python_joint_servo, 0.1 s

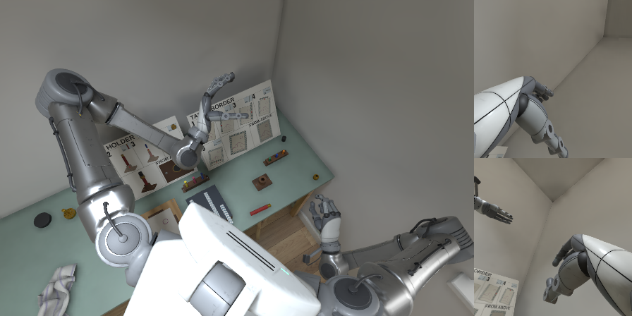R joints 56 57 -134 113 -86 -111 155, 428 -200 259, 83 51 -22, 31 -11 94, 15, tips 16 29 122, 18 73 123, 7 46 80, -11 44 71. L joints 93 68 -125 133 -53 -88 -148, 558 120 552, 56 -82 15, -71 -56 -42, 104, tips 9 10 133, 25 -112 135, 6 -113 135, -11 -113 131. Torso joints 822. Base. Camera 57 -23 1139, 46 13 -88, 28 -96 0
right.servo_j([0.970, 0.986, -2.342, 1.969, -1.498, -1.933, 2.705])
right.gripper.move(0.015)
right.move_thumb(0.016, 0.029, 0.122)
right.move_index(0.018, 0.073, 0.123)
right.move_middle(0.007, 0.046, 0.080)
right.move_ring(-0.011, 0.044, 0.071)
left.servo_j([1.626, 1.191, -2.187, 2.319, -0.927, -1.538, -2.588])
left.gripper.move(0.104)
left.move_thumb(0.009, 0.010, 0.133)
left.move_index(0.025, -0.112, 0.135)
left.move_middle(0.006, -0.113, 0.135)
left.move_ring(-0.011, -0.113, 0.131)
torso.move(0.822)
base.move(0.000, 0.000, 0.000)

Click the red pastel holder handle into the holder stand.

right.servo_j([0.966, 0.980, -2.336, 1.967, -1.491, -1.932, 2.692])
right.move_thumb(0.016, 0.028, 0.122)
right.move_index(0.017, 0.072, 0.124)
right.move_middle(0.007, 0.047, 0.080)
